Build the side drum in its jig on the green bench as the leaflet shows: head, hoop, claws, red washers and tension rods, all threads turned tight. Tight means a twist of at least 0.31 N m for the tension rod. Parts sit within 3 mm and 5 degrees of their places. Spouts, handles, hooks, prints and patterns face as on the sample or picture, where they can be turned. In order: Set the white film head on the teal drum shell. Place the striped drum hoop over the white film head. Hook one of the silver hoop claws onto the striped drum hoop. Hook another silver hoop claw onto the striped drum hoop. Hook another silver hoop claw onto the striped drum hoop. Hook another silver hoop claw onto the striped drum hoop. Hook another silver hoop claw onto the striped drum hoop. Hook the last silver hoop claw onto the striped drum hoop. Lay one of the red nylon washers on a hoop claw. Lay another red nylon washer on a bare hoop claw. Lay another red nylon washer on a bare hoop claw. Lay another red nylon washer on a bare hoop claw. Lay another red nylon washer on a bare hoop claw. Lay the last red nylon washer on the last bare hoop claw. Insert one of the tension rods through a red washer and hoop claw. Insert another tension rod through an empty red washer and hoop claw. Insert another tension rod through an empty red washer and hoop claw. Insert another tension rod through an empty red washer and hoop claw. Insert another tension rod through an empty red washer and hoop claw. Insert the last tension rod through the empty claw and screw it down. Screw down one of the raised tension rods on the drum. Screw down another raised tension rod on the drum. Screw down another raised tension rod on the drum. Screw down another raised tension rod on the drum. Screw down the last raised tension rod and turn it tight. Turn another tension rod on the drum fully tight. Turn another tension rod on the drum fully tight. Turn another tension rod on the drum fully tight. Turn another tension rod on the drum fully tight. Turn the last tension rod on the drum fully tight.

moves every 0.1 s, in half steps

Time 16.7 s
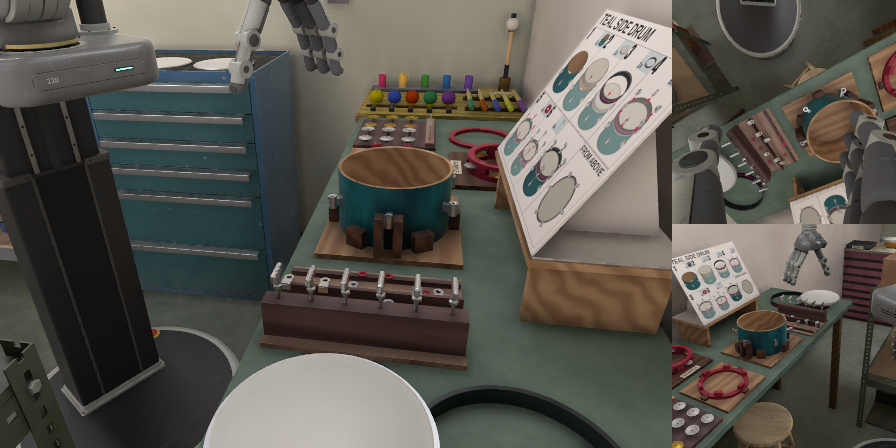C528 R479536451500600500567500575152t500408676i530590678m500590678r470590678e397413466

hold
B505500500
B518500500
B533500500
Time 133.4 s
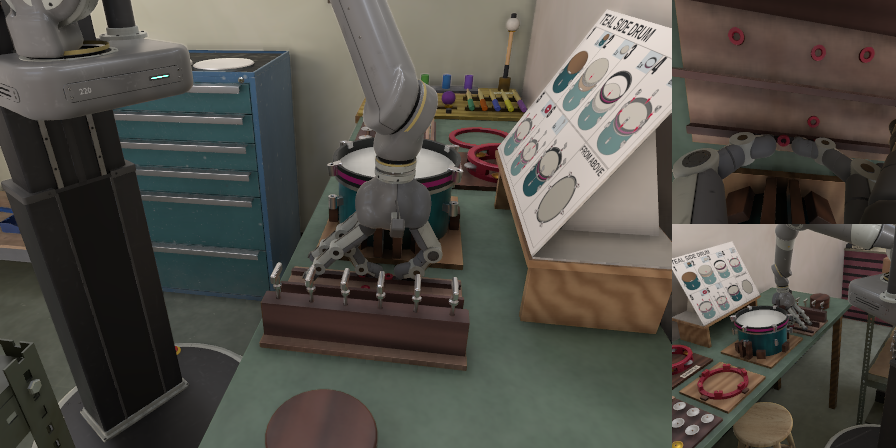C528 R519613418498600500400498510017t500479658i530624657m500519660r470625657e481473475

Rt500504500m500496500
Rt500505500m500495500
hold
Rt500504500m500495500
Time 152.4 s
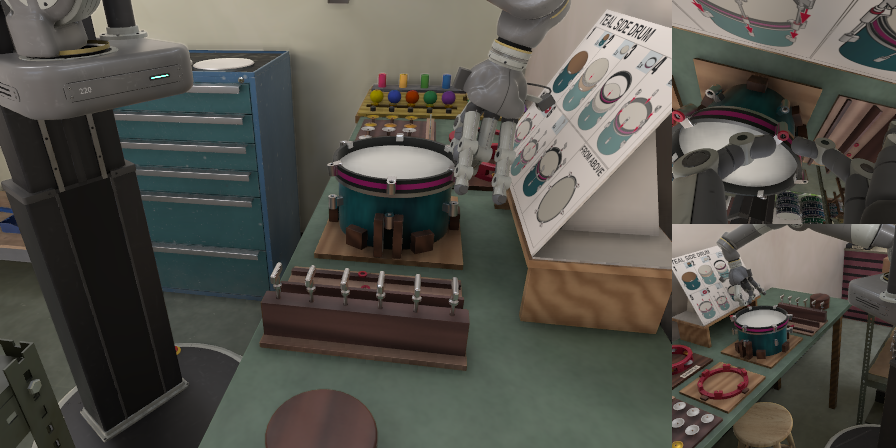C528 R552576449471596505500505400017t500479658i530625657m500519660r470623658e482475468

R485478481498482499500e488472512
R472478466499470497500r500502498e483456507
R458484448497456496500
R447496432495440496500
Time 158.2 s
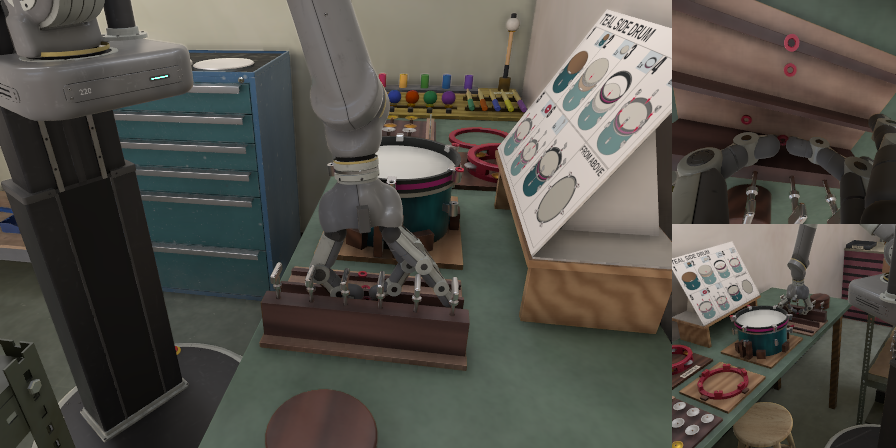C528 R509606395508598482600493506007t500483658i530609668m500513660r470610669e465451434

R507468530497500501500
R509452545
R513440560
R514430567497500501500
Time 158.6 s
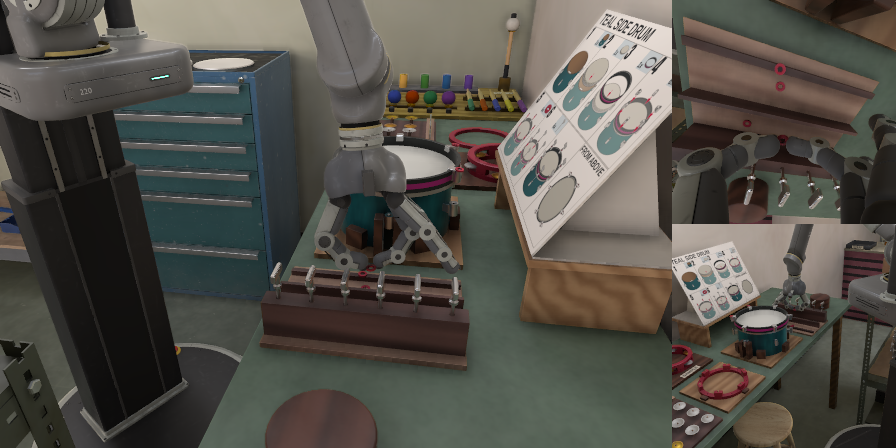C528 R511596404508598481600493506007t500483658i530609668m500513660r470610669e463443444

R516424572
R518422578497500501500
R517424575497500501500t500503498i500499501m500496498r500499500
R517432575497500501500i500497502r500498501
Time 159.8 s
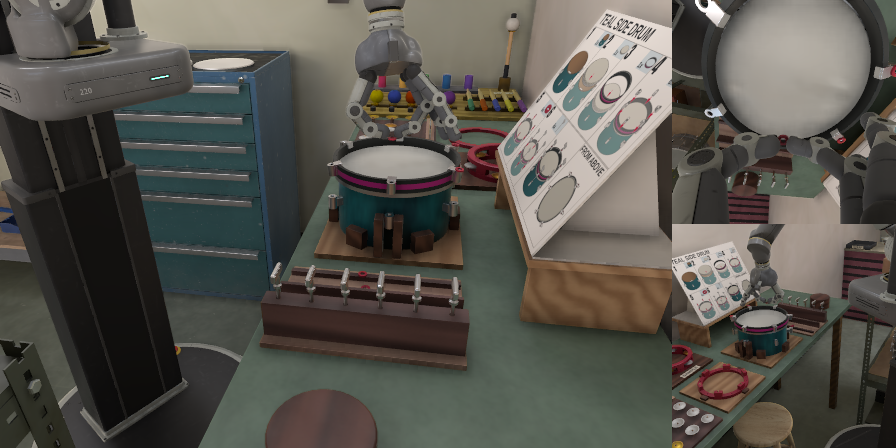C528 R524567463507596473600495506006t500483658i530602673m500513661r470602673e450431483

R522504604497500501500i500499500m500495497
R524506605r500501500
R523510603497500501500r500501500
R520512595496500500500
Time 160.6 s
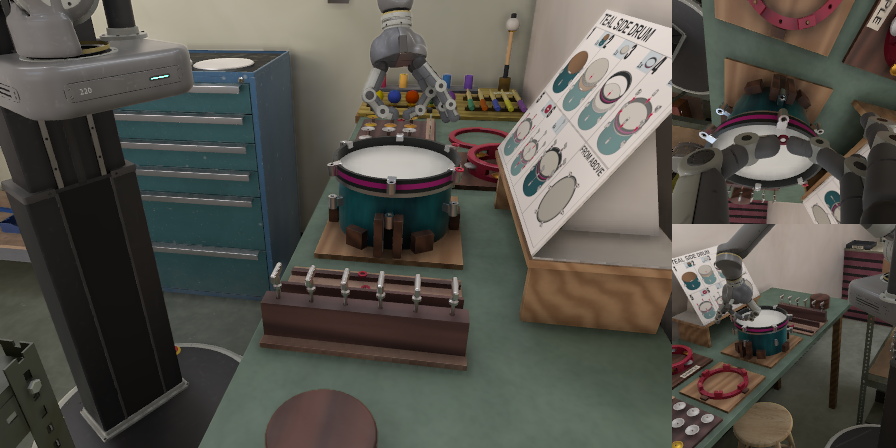C528 R533571501506595469600496506006t500483658i530602673m500513661r470602673e454444504

R501502512i500506496r500507496
Ri500506497
hold
Ri500502499r500502499
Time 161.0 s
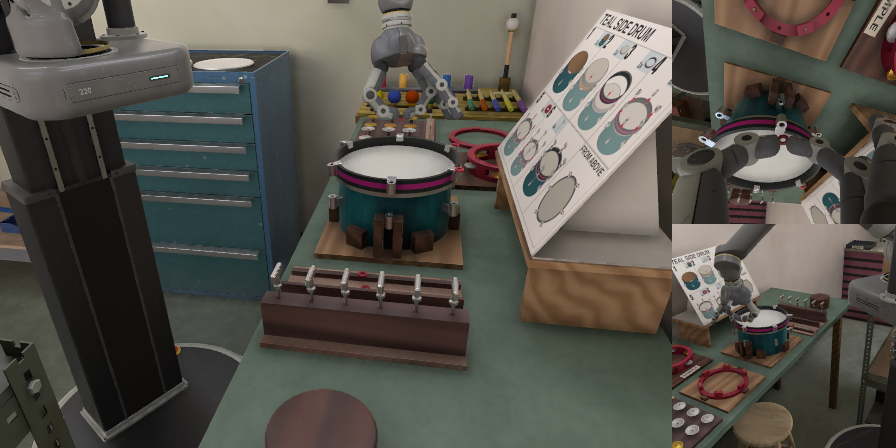C528 R533571503506595469600496507006t500483658i530609669m500513661r470608669e454444504

R500500500
R501508498
R499516497
R499522497
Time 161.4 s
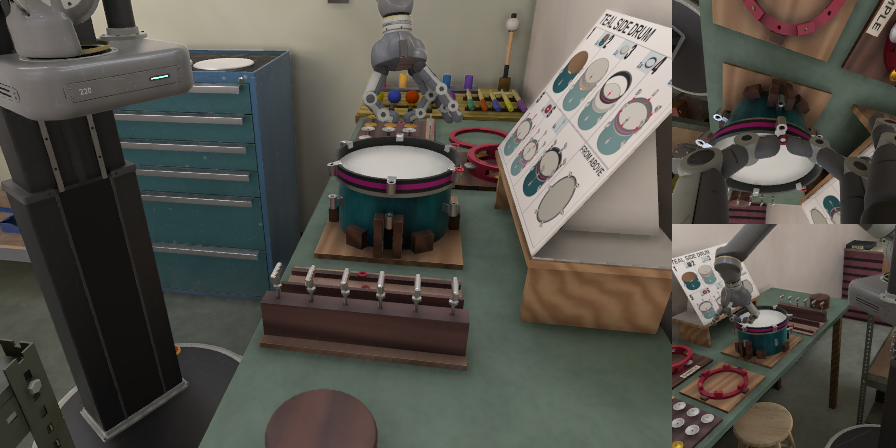C528 R533574503506595469600496507006t500483658i530609669m500513661r470610668e455445504

R499522497
R499520497
R497516496
R499510497
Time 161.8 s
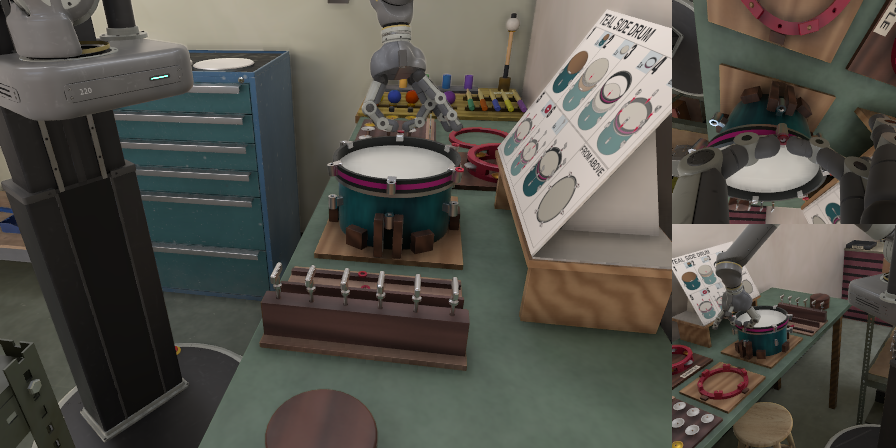C528 R533578502506595469600496507006t500483658i530609669m500513661r470610669e456447505

R501504498
R500502500
Rt500501499i500501499m500497498
Ri500501500m500499500
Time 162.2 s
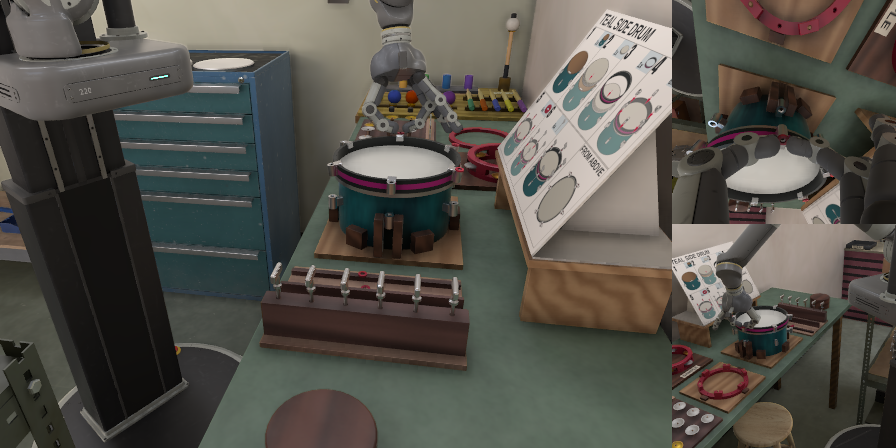C528 R533579502506595470600496507006t500483658i530610668m500513661r470610669e456448505

R500500500498502499500t500499500i500500501m500501500
Rt500498500i500499501m500503500
R500500500500500500500t500496500i500499500m500504500
Rt500496500i500505496m500506500r500507495
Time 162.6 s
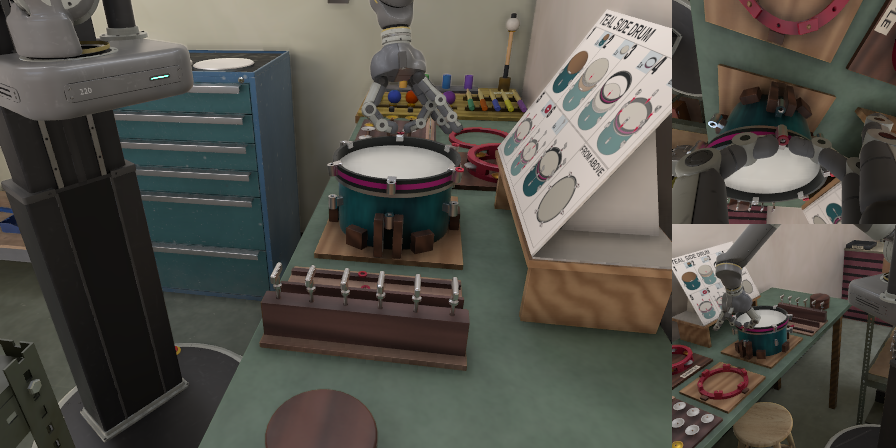C528 R533579502506595469600496506012t500481658i530606671m500516661r470610668e456448506

R499498497r500510492
Ri500518486m500502499r500511491
Rr500508493
Ri500510491r500506495
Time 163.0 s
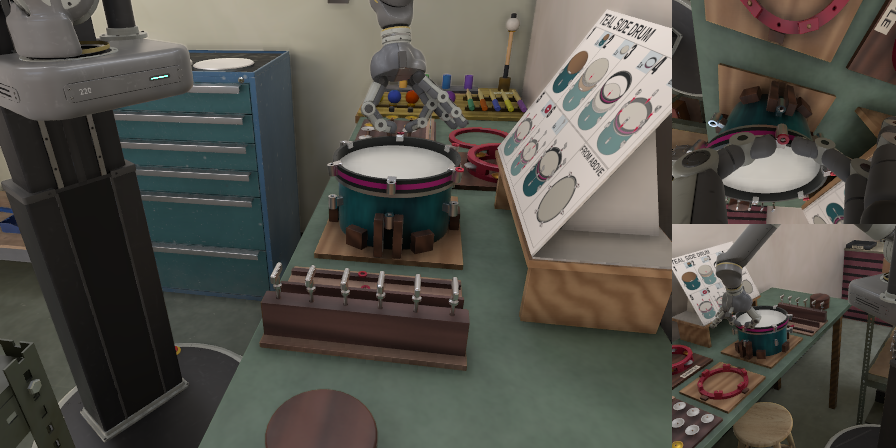C528 R533578502506595469600496506016t500479657i530622660m500519660r470622659e456448505

Ri500504496
Ri500503497
Ri500503497
Ri500503497
Ri500503497
Ri500503497
Ri500503497
hold
R500494500i500503497
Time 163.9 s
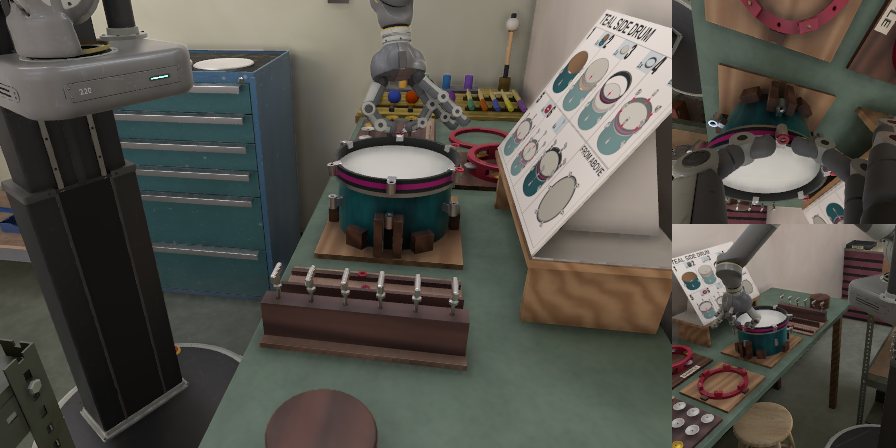C528 R533578502506595469600496506017t500479658i530617663m500519660r470624657e456448505

R498488499i500503497
R496480489
R493476474499500497500i500505496
R486476451498500495500i500506495
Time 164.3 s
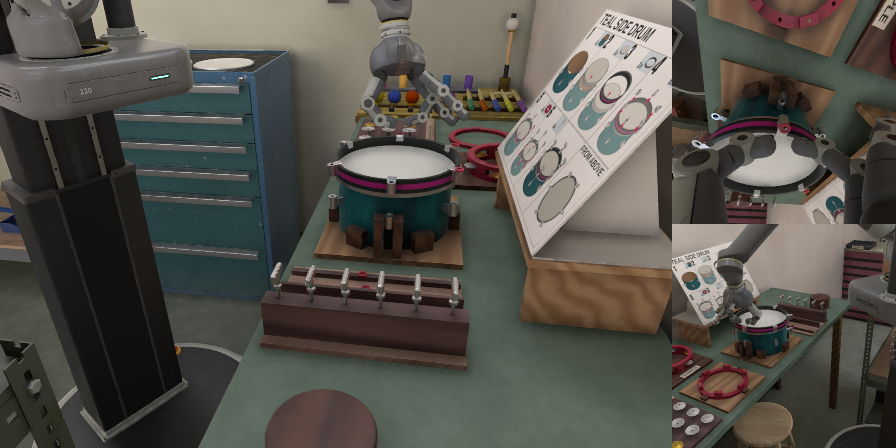C528 R532575500506595469600495506017t500479658i530615665m500519660r470624657e454444504

R480480432499500493500
R476488413498500490500i500505496
R472496402498500490500i500505496
R471498396498502490500i500505496
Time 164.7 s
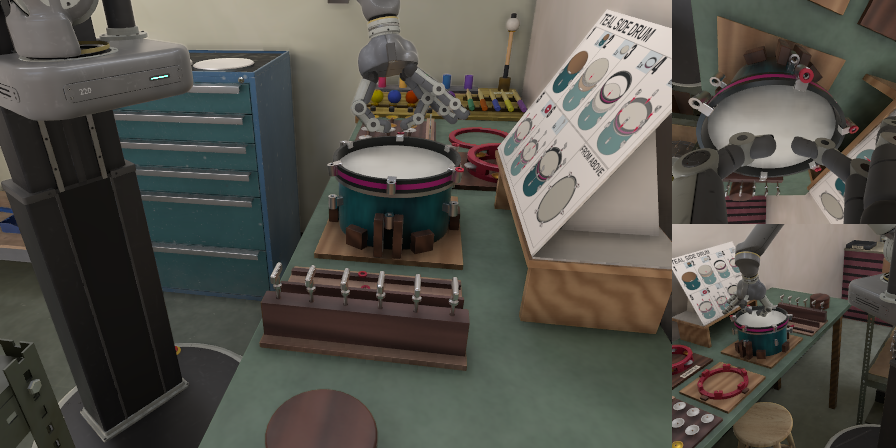C528 R527572481513594468599488506017t500479658i530620661m500519660r470624657e449436498

R470498394496502489500i500504496
R470500394496500489500
R470502398496500489500i500503497
R471504396496502489500i500503497
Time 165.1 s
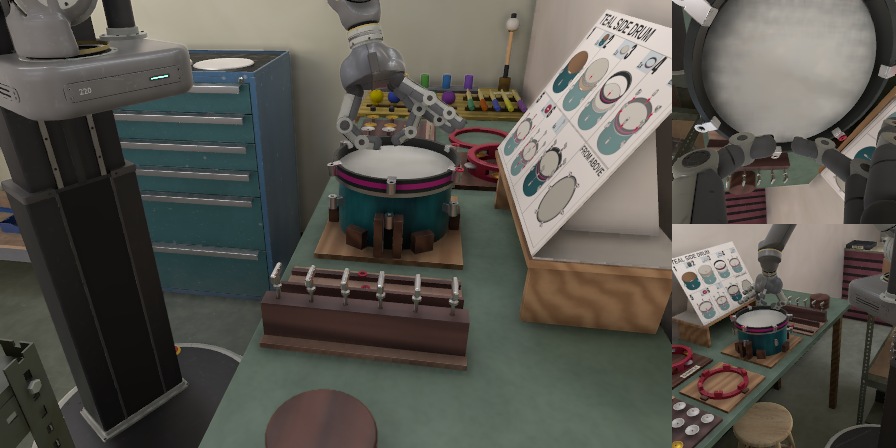C528 R521572457521592466598480506017t500479658i530621660m500519660r470624657e446431492

R471508395496502489500
R471518396496500489500
R471530399495500491500
R474540403495502491500i500503497
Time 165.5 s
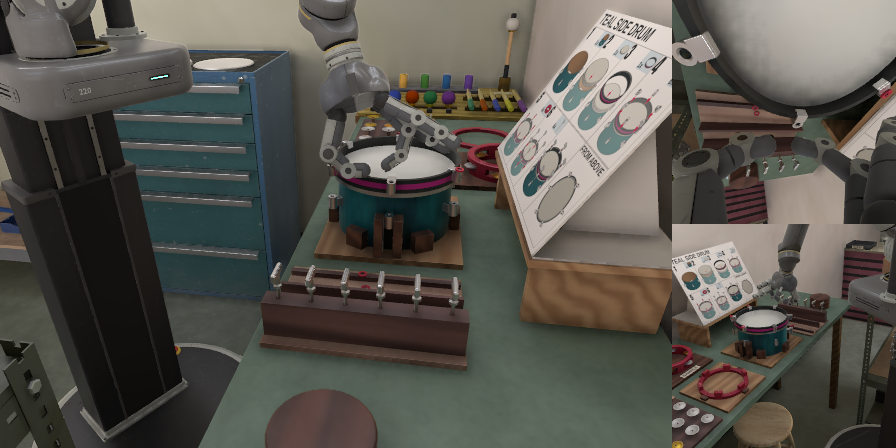C528 R514576434528589464596473506017t500479658i530620661m500519660r470624657e449432488

R475548405496502489500
R473554409496500489500
R474558412495500491500i500503497
R476560413495500491500
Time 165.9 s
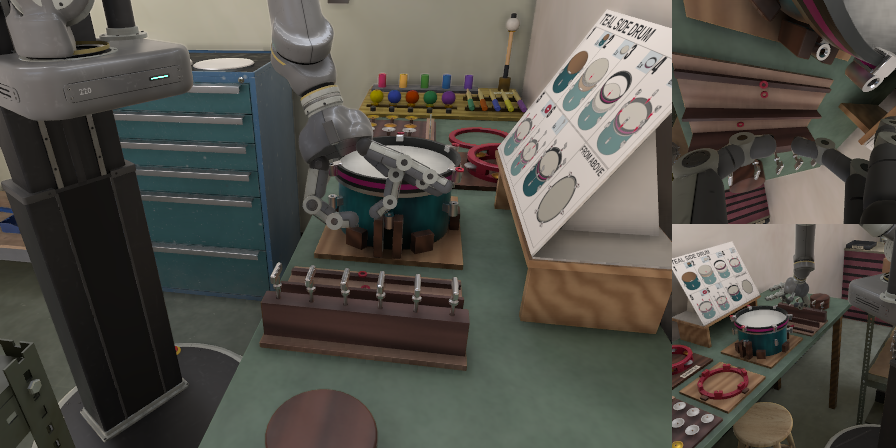C528 R509588414534586461594466506017t500479658i530619662m500519660r470624657e462445488

R477562415498500490500i500503497
R481554426497500492500i500503497
R484544441496500494500i500503497
R488530461498500495500
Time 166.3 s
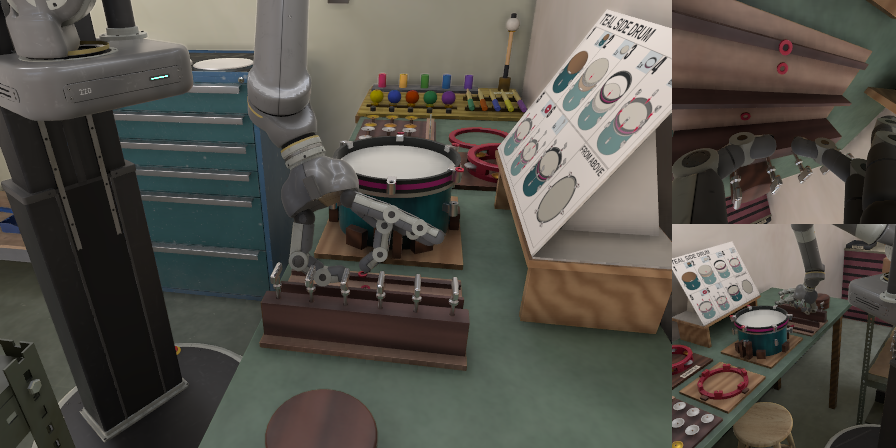C528 R505600397539583460592461507017t500479658i530616664m500519660r470624657e475461481

R492518476i500505496
R496508489i500506495
hold
Ri500505496
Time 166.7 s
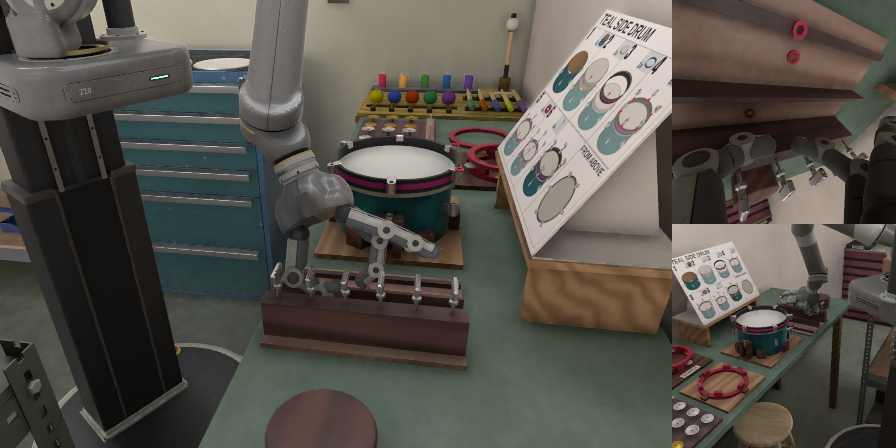C528 R504602394540582459591460507017t500479658i530618663m500519660r470624657e477464478

R500500500i500505496
Ri500505496
R500504500i500503497
R500510500
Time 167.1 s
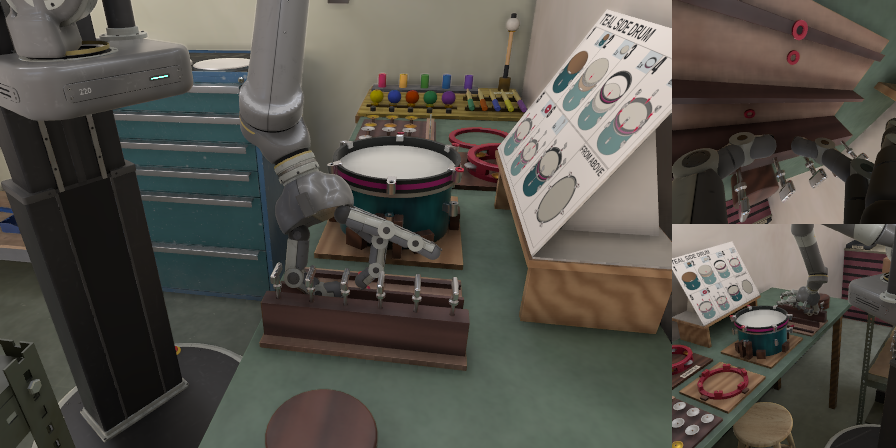C528 R504602394540582459591460507017t500479658i530623659m500519660r470624657e477464478

R500520500
R500528500i500501499
R500530500
R499526502
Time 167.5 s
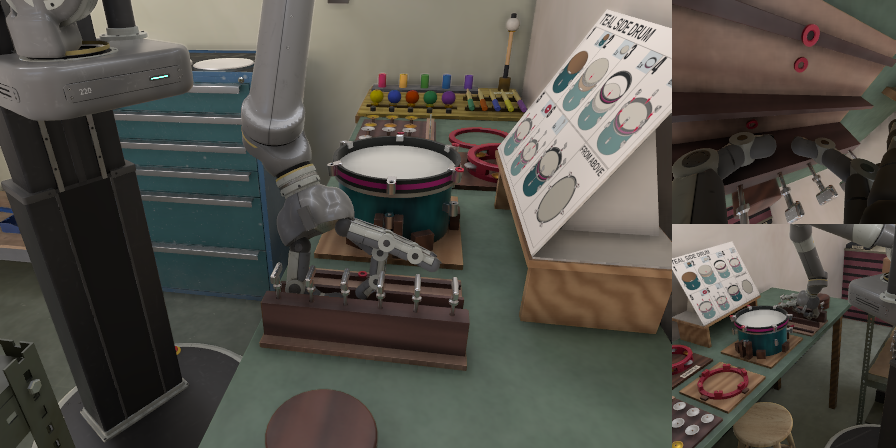C528 R504608394539582459591460507017t500479658i530624657m500519660r470624657e479470478

R499522502
R500516500
R500510500
R500504500
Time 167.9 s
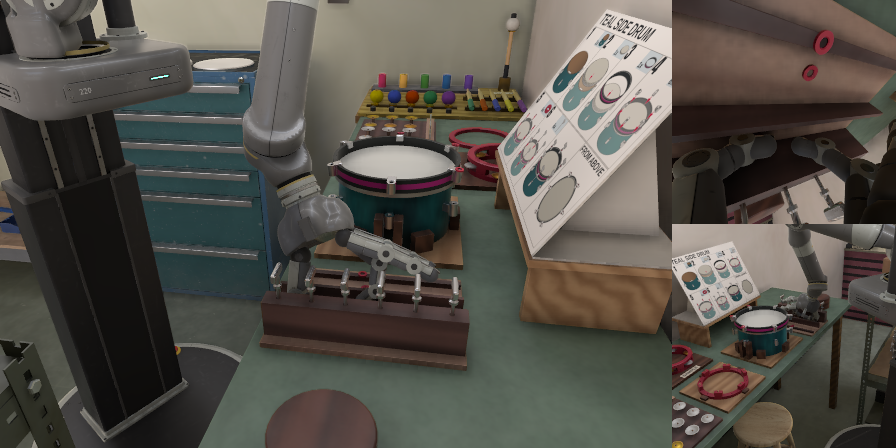C528 R504611394539582459591460507016t500479657i530624657m500519660r470624657e480473478

R501504503
R501504507t500499501
R503504513499500497500
R504504515
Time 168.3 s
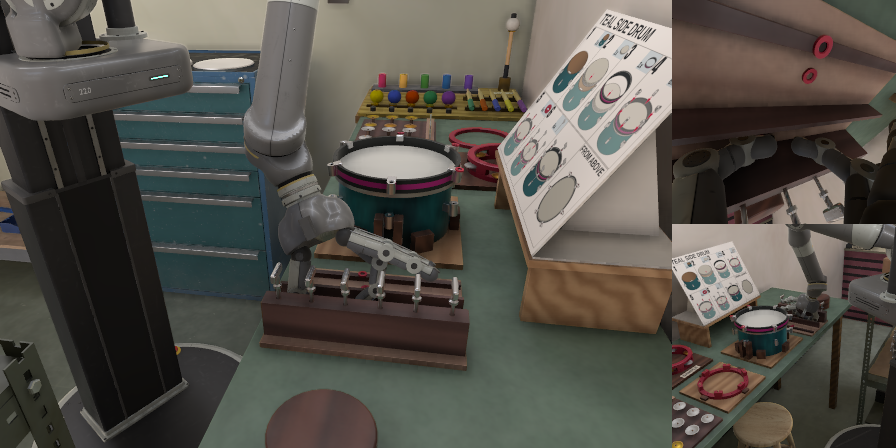C528 R504611395539582459591460507016t500480657i530624657m500519660r470624657e480473480

R504504515
R504504515t500498502
R503504513
R502504510
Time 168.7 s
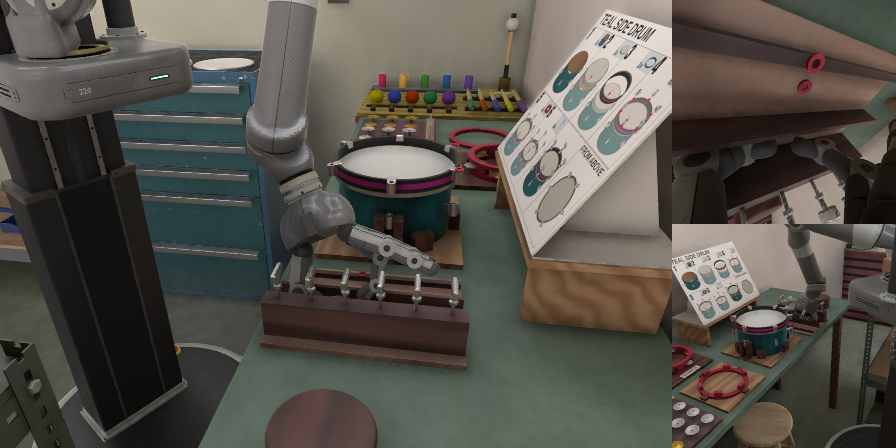C528 R504611398539582459591460507016t500480658i530624657m500519660r470624657e480473482

hold
Rt500497502
hold
hold
R502498501
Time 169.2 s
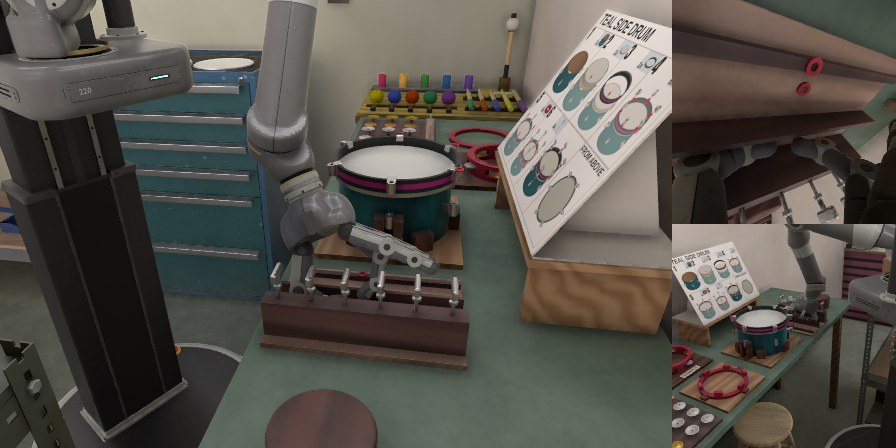C528 R504611398539582459591460507016t500479658i530624657m500519660r470624657e480473483

R502490501501502498500
R500474500503510499500
R497456501504518500500t500500499
R497442501505534503500t500501499
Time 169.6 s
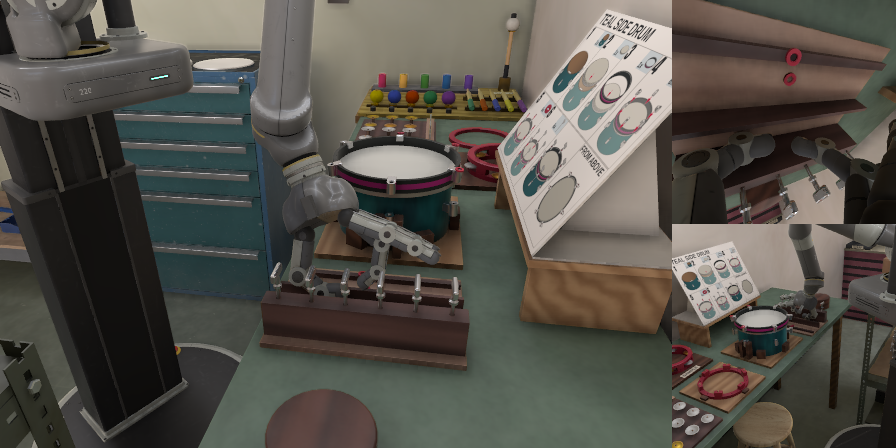C528 R504604398535583457592460497018t500477659i530624657m500519660r470624657e477466482

R497434501509550504500
R498436504512562503500t500501499
R497442501514570503500
R497452501515576501500
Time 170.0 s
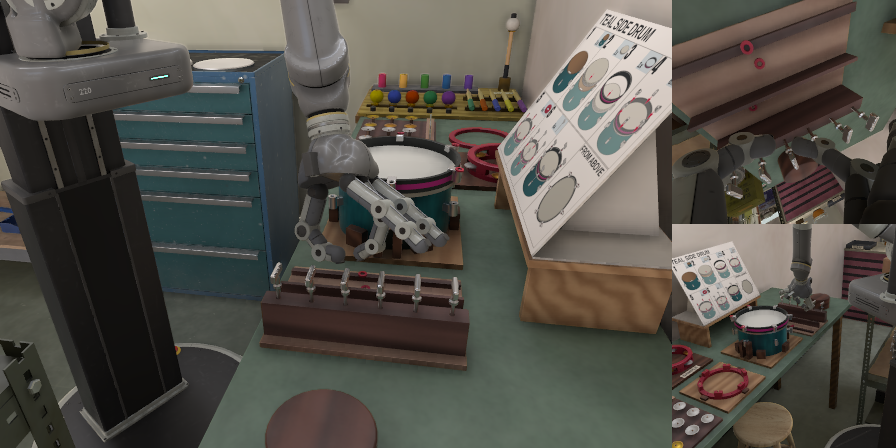C528 R503591399512588454579464450017t500478658i530624657m500519660r470624657e468448477

R497460501516580499500
R497472501517582497500
R496482500515580496500
R495490497514580494500
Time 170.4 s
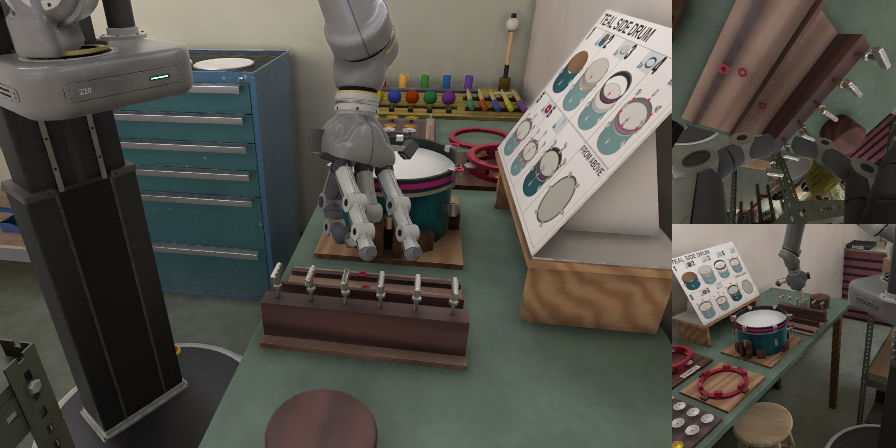C528 R502585399489593465533470410017t500478658i530624657m500519660r470624657e466445471

R494492499513582491500
R492494498511582487500
R492496498509582487500
R492498498507580486500
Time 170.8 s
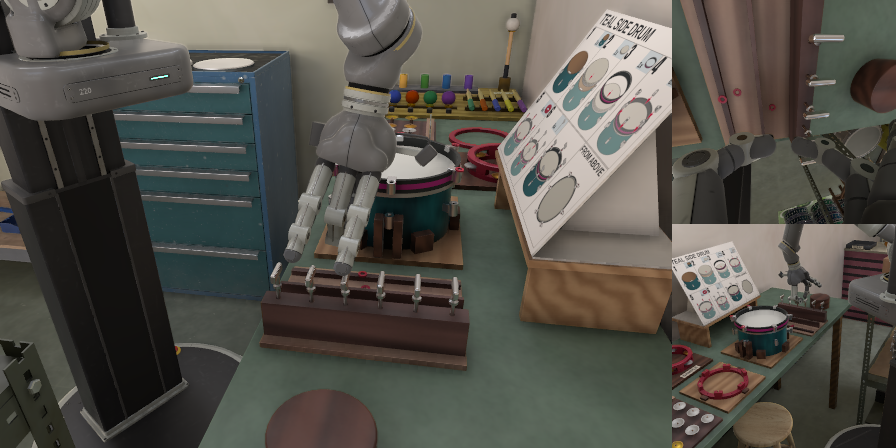C528 R500584399481597483469478408017t500478658i530624657m500519660r470624657e468447466

R492500498503578484500
R491502500502578483500
R489502499499580484500
R491512500496580485500
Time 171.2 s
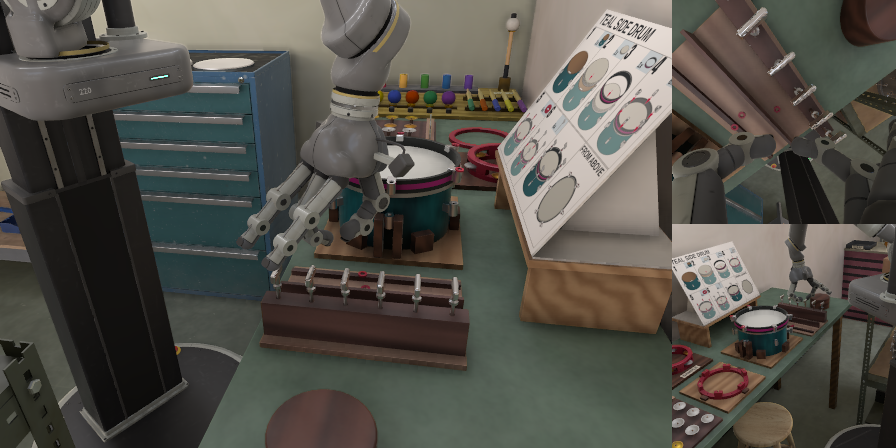C528 R498585399487599493418485444017t500478658i530624657m500519660r470624657e469448464

R490526502494580486500
R490546502491578487500
R490566502491574487500
R493572501492564489500
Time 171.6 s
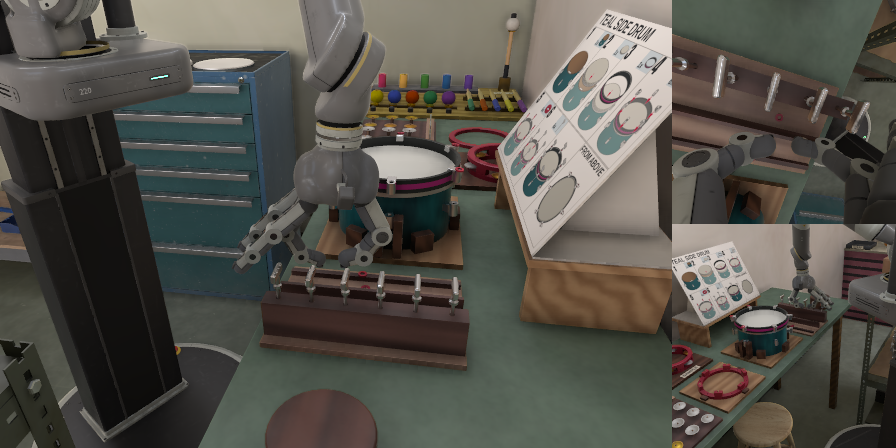C528 R496595400493600494400492494017t500478658i530624657m500519660r470624657e473455467

R494568499492550494500
R496554500493534496500
R497534501495520497500
R497518501496510498500
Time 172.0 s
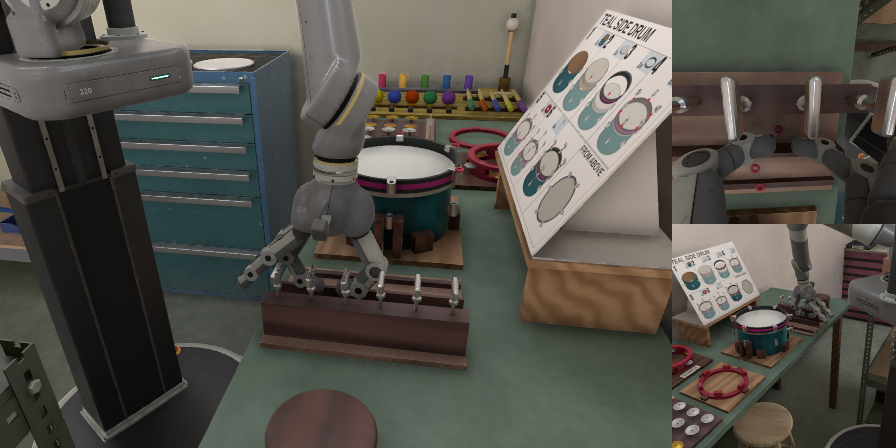C528 R495607400494599491403496525017t500478658i530624657m500519660r470624657e478465469

hold
hold
R503502499
R505508498
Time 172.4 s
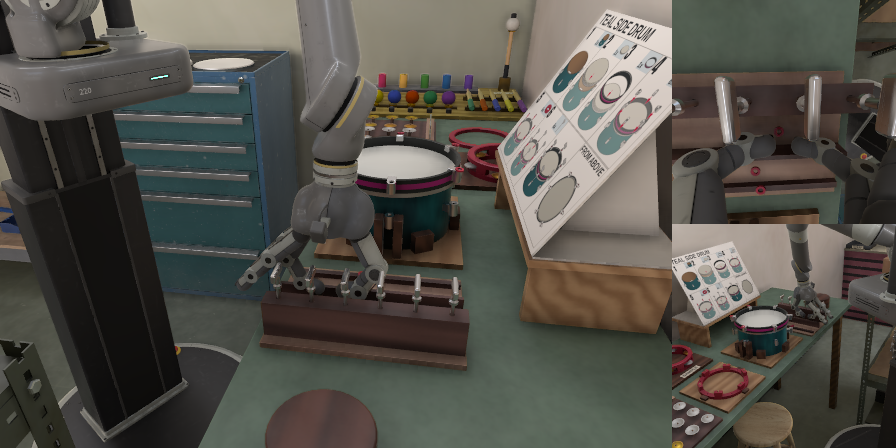C528 R495608400494599490403496525017t500478658i530624657m500519660r470624657e479466469

R505518498
R505522498
R505522498
R501522498
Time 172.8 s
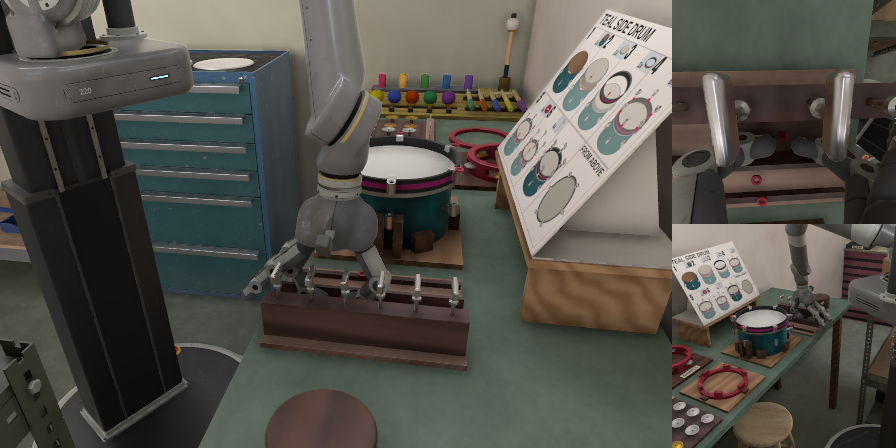C528 R497612400494599490403496525017t500478658i530624657m500519660r470624657e480469468

R501516498501500498500
R500510500
hold
hold
R500500500
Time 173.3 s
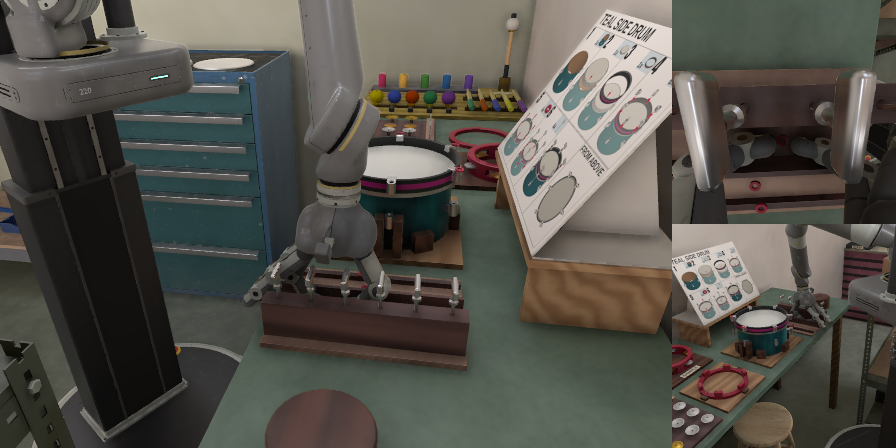C528 R497615400494599491403497525017t500479658i530624657m500519660r470624657e481471467

Rt500505500m500495500
hold
Rm500495500
Rt500504500m500495500
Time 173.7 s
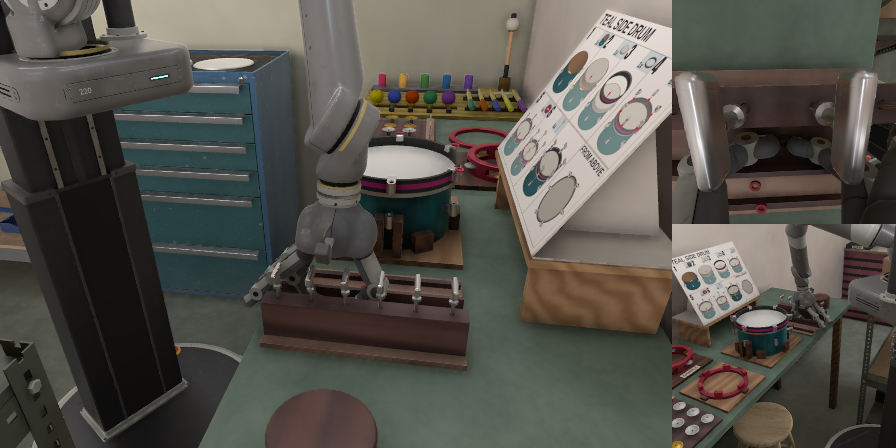C528 R497615399494599491403497525008t500483658i530624657m500514660r470624657e481471467

Rt500503500m500495500
Rt500500499i500499501m500498498r500499501
Rt500501498i500493506m500495496r500494505
Rr500493506
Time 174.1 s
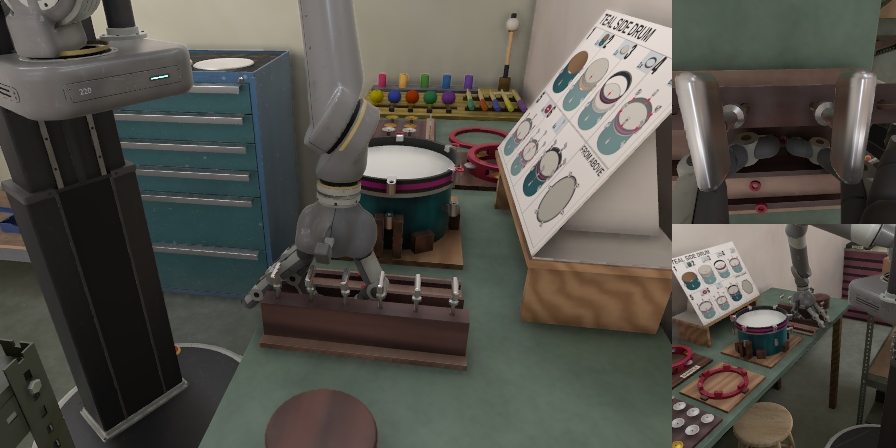C528 R497615399494599491403497525007t500483658i530623659m500513660r470623658e481471467

Rt500503499i500492506m500495498r500492506
Ri500492506r500492506
Ri500492506r500492506
Ri500492505r500492505
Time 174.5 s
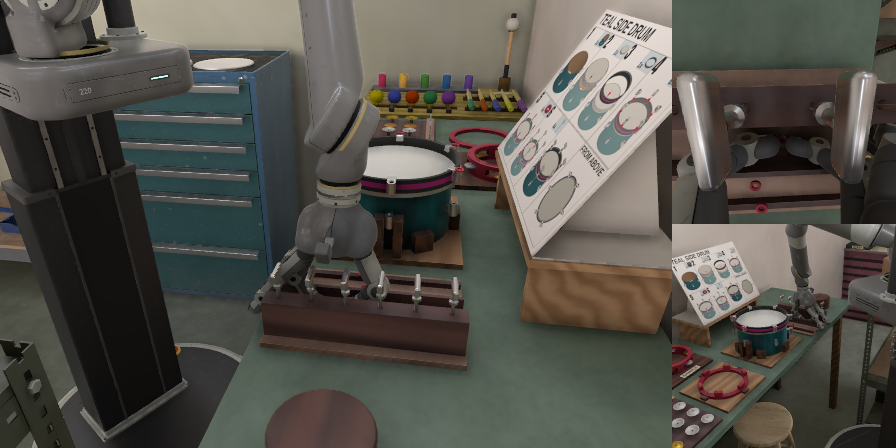C528 R497615399494599491403497525007t500483658i530613666m500513660r470613666e481471467

Rt500503498i500492505r500492505
Ri500493504r500492505
R500496500i500493504r500493504
R500488500
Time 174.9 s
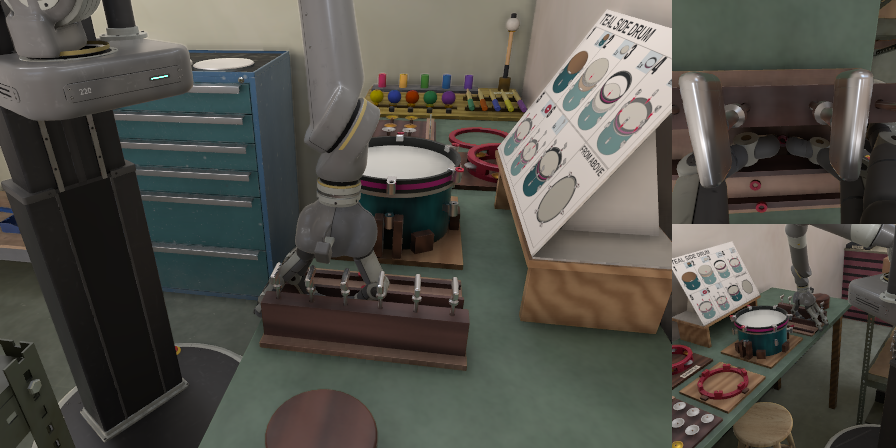C528 R497614399494599491403497525007t500483658i530603672m500513660r470603672e481471467

R500478500
R500466500
R500466500
R498474499
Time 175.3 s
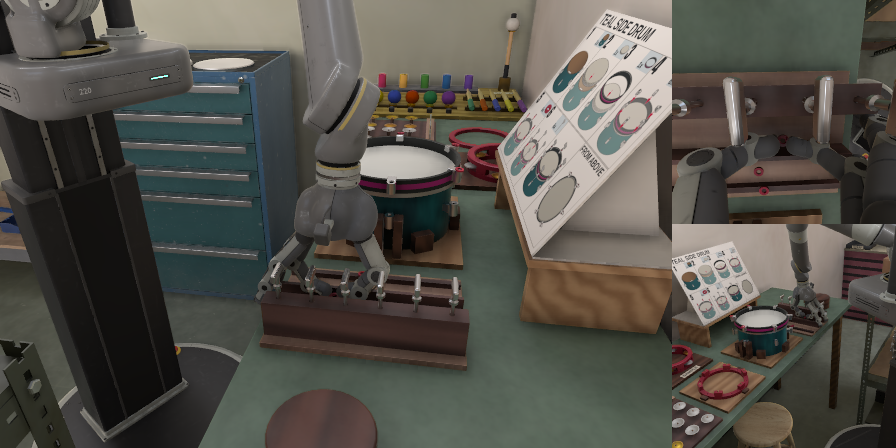C528 R497608399495599491403497525007t500483658i530601673m500513660r470601673e479466468

R500484500
R500494500
hold
hold
R501494507500498500500
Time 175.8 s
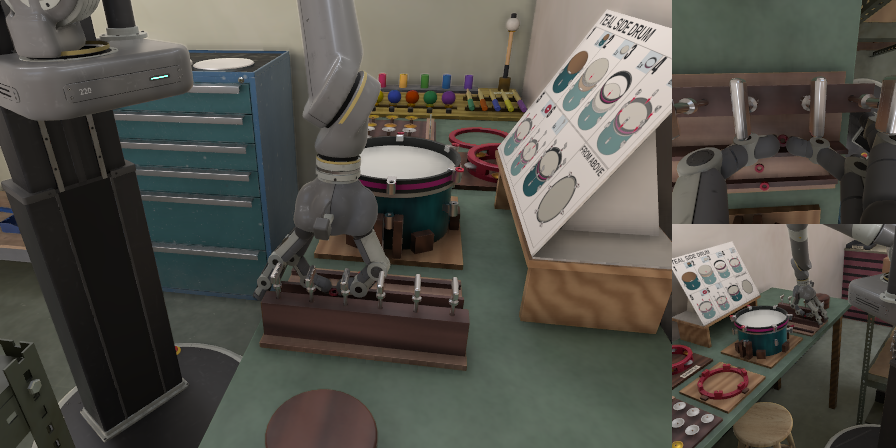C528 R497606400494599491403497525007t500483658i530601673m500513660r470601673e478465469

R501486516499494502500
R501472534497486501500
R501460552497480501500
R501448565497476501500
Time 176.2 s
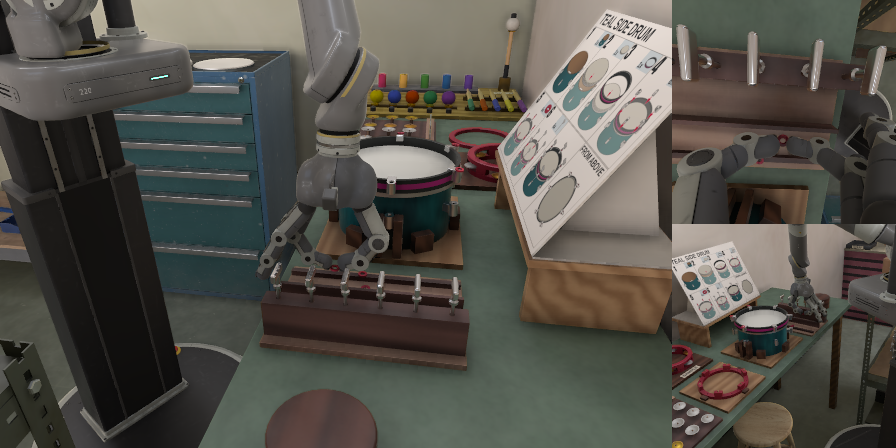C528 R497599409495599489401497513007t500483658i530601673m500513660r470601673e475459476

R501440574497472501500
R502436583497470501500
R502434586497470501500
R502436586497468501500
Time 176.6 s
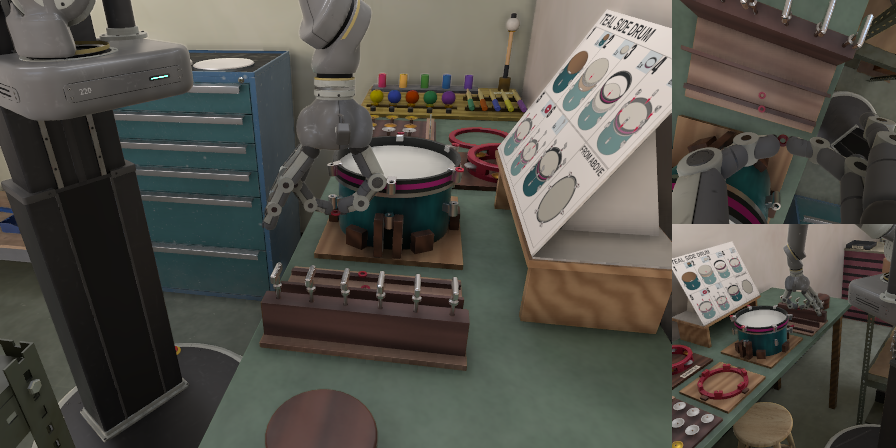C528 R498586425498599486400497493007t500483658i530601673m500513660r470601673e462445490

R503440584497468501500
R504450591497466501500
R503460597496464500500
R503470602496462500500
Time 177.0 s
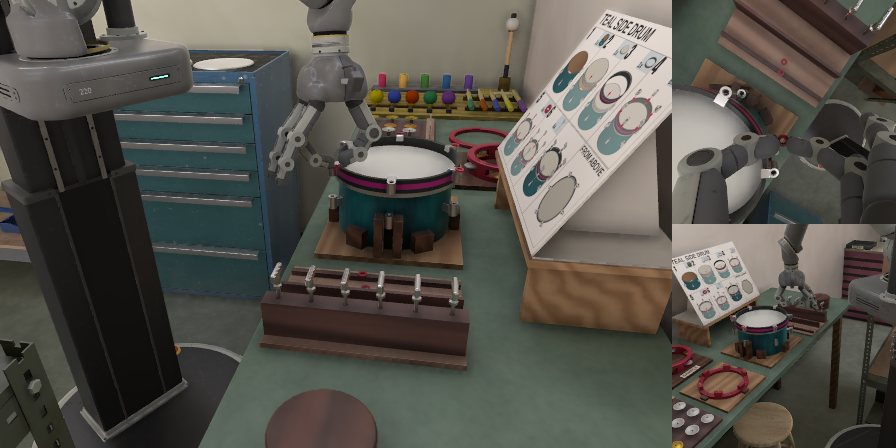C528 R498574448503598483407497463007t500483658i530601673m500513660r470601673e445435502

R503480604496460500500
R504490605496460500500
R504494609496460498500
R504496606496460498500
